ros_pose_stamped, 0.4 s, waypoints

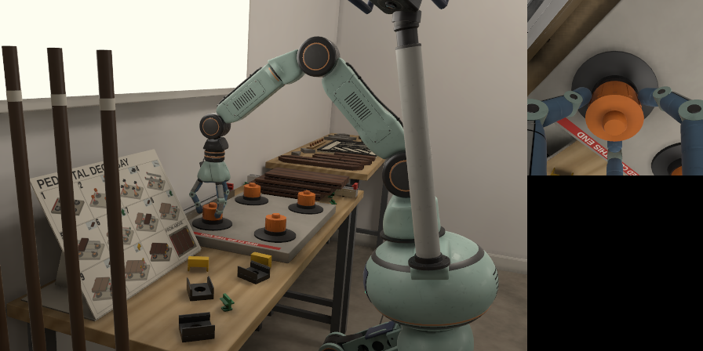R 496 43 75, 0 1 -100, -95 -31 0, 58, tips 0 -37 147, 31 18 146, -32 18 147. Base. Camera -111 1304 499, 33 -92 -22, -94 -35 5
pose: {position: {x: 0.4962, y: 0.0432, z: 0.0752}, orientation: {x: -0.809, y: 0.588, z: 0.000, w: 0.003}}
gripper: {position: 0.0581}
thumb: {thumb_x: 0.0000, thumb_y: -0.0375, thumb_z: 0.1467}
index: {index_x: 0.0315, index_y: 0.0185, index_z: 0.1464}
middle: {middle_x: -0.0325, middle_y: 0.0182, middle_z: 0.1467}
base: {forward: 0.0000, left: 0.0000, turn_left: 0.000}

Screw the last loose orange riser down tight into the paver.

pose: {position: {x: 0.4962, y: 0.0432, z: 0.0752}, orientation: {x: -0.816, y: 0.578, z: 0.000, w: 0.003}}
gripper: {position: 0.0701}
thumb: {thumb_x: 0.0000, thumb_y: -0.0429, thumb_z: 0.1467}
index: {index_x: 0.0375, index_y: 0.0221, index_z: 0.1464}
middle: {middle_x: -0.0374, middle_y: 0.0218, middle_z: 0.1467}
base: {forward: 0.0000, left: 0.0001, turn_left: 0.000}
